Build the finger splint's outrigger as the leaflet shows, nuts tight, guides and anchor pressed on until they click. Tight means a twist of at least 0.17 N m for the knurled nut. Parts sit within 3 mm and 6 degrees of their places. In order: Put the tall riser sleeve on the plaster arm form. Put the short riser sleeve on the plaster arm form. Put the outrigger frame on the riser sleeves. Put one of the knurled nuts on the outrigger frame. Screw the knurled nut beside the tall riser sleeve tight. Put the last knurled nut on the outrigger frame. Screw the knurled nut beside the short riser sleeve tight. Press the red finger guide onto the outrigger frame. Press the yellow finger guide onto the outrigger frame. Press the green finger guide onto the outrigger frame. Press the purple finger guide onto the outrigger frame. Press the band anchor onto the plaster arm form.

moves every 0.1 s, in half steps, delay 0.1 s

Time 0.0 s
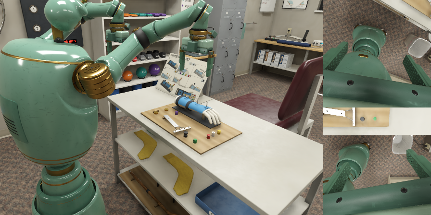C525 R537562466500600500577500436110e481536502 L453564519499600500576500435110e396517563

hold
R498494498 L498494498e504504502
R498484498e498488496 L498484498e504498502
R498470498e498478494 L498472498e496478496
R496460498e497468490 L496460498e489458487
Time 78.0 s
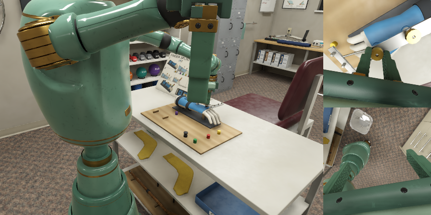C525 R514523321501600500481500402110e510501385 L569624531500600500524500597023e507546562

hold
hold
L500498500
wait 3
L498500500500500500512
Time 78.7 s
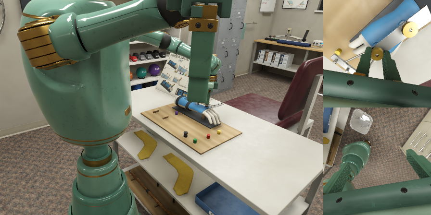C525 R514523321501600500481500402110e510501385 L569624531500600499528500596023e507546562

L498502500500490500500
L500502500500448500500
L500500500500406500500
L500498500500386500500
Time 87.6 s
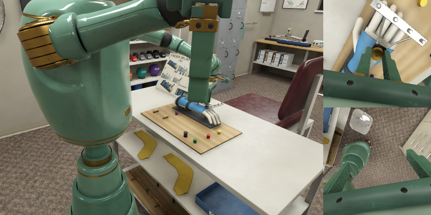C525 R514523321501600500481500402110e510501385 L570624531500600500438500421023e508544561

L498500500500618500500
L498500500500620500500
L498500500502620502500
L498500500502618502500e502498498
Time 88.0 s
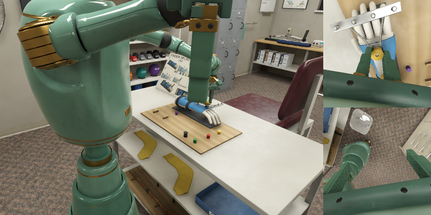C525 R514523321501600500481500402110e510501385 L570624531500600500401500510023e507546561

L498500500500618502500
L498500500500618502500
L498500500500618502500
L498500500500620502500
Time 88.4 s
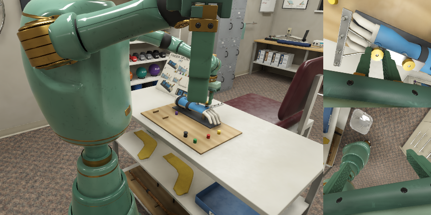C525 R514523321501600500481500402110e510501385 L570624531500600500436500577023e507546561

L498500500502620502500
L498500500502610500500
L498500500500568500500
L498500500500524500500
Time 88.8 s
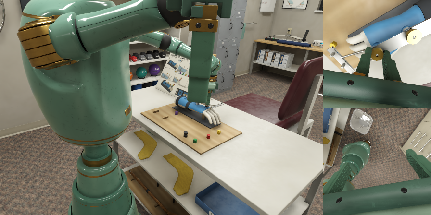C525 R514523321501600500481500402110e510501385 L570624531500600500518500598023e507547561

hold
hold
L498500500500500502512
L498500500500490500500
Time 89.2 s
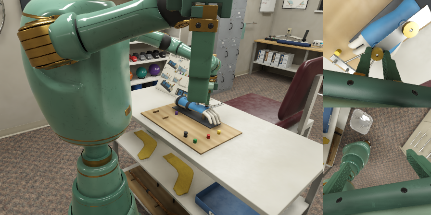C525 R514523321501600500481500402110e510501385 L570624531500600500529500596025e507547561

L500498500500448500500
L500498500500406500500
L500498500500386498500e502490502
L500498500500382498500
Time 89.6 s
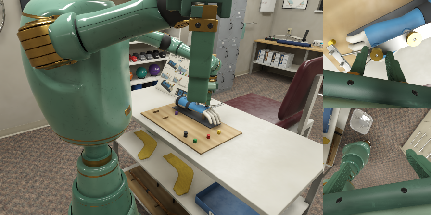C525 R514523321501600500481500402110e510501385 L569624531499600500492500600035e507547561

L500498500500380498500
L498500500500380500500
L498500500500382500500
L500498500500382498500
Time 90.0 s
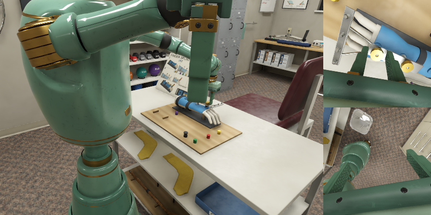C525 R514523321501600500481500402110e510501385 L569624531500600500417500556035e507546561

L500498500500382498500e502490502
L500498502500382498500
L500500502500380500500
L498500500498380500500
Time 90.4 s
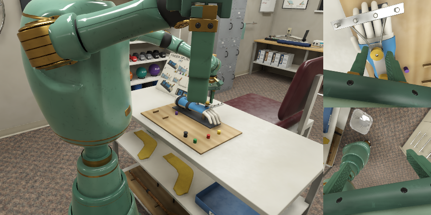C525 R514523321501600500481500402110e510501385 L569624531500600500404501471035e508544561

L498500500498382498500
L498498500500382498500
L498498500500382500500
L500498498500382500500e504488498
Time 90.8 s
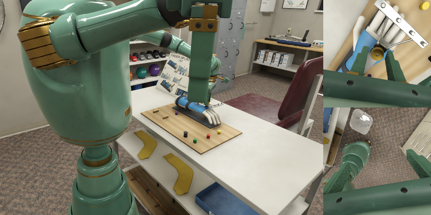C525 R514523321501600500481500402110e510501385 L569624531501600500463500407035e508544562

L500500500500382500500
L500500500498382498500
L500500500498382498500
L498498500500382498500
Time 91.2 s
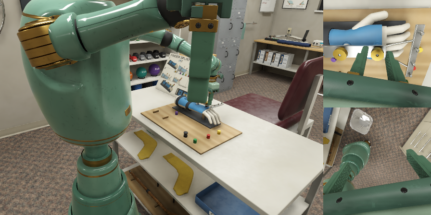C525 R514523321501600500481500402110e510501385 L569624531500600500549500413035e509542561

L498498500500382500500
L498498500500390500479
L500500500500432500500
L498500500500484500500
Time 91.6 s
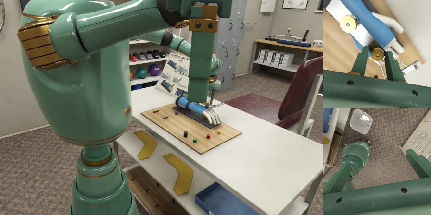C525 R514523321501600500481500402110e510501385 L570624531500600500598500481023e509542561

L498500500500546500500
L498500500500596500500
L498500500500616500500e498500502
L498500500500618502500
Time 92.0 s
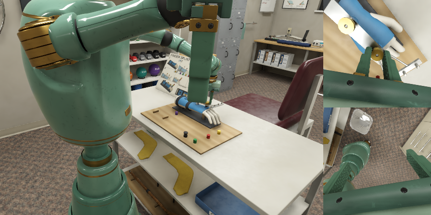C525 R514523321501600500481500402110e510501385 L570624531500600500590500456023e509542561

L498500500500618502500
L498500500500620502500
L498500500502620502500
L498500500502618502500
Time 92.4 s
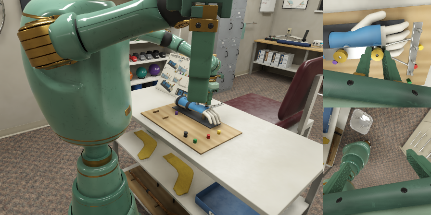C525 R514523321501600500481500402110e510501385 L570624531500600500522500402023e508543561

L498500500502618502500
L498500500502618502500
L498500500502618500500e500498500
L498500500500620500500
